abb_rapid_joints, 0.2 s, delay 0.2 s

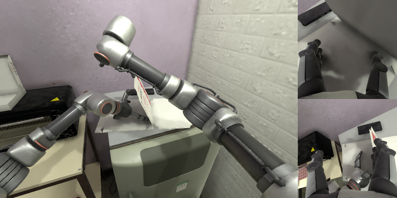R joints 86 0 -57 79 37 -95 161, 755 29 253, 72 12 -69, -7 -97 -25, 126, tips 0 -76 145, 23 74 147, 0 74 147, -23 74 147. L joints 64 19 -56 79 -121 55 -96, 718 -34 25, 55 -57 -61, -77 -63 -11, 126, tips 0 76 145, 23 -74 147, 0 -74 147, -23 -74 146. Torso joints 883. Base. Head -9 32. Camera 137 -13 456, 84 -13 -52, -16 -99 0
T_ROB_R: MoveAbsJ [85.9,-0.1,-57.4,78.9,36.9,-95.1,161.2], vmax, fine, tool0;
T_ROB_R: g_MoveTo 126.1;
T_ROB_R: Set_thumb [0.0,-75.5,145.0];
T_ROB_R: Set_index [23.0,73.7,146.7];
T_ROB_R: Set_middle [0.0,73.7,146.7];
T_ROB_R: Set_ring [-23.0,73.8,146.9];
T_ROB_L: MoveAbsJ [64.3,19.3,-55.5,78.9,-121.1,55.3,-96.5], vmax, fine, tool0;
T_ROB_L: g_MoveTo 126.1;
T_ROB_L: Set_thumb [0.0,75.9,145.0];
T_ROB_L: Set_index [23.0,-74.1,146.5];
T_ROB_L: Set_middle [0.0,-74.1,146.5];
T_ROB_L: Set_ring [-23.0,-74.1,146.2];
Set_torso [882.7];
Set_base [0.0,0.0,0.0];
Set_head [-9.0,31.5];

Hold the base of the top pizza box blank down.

T_ROB_R: MoveAbsJ [86.6,0.3,-58.3,78.7,37.8,-94.3,161.8], vmax, fine, tool0;
T_ROB_R: Set_thumb [0.0,-75.3,145.1];
T_ROB_R: Set_index [23.0,73.6,146.8];
T_ROB_R: Set_middle [0.0,73.6,146.8];
T_ROB_R: Set_ring [-23.0,74.1,145.9];
T_ROB_L: MoveAbsJ [64.3,19.0,-55.7,78.2,-121.1,55.3,-96.7], vmax, fine, tool0;
T_ROB_L: Set_thumb [0.0,73.7,145.4];
T_ROB_L: Set_ring [-23.0,-65.2,150.2];
Set_torso [880.1];
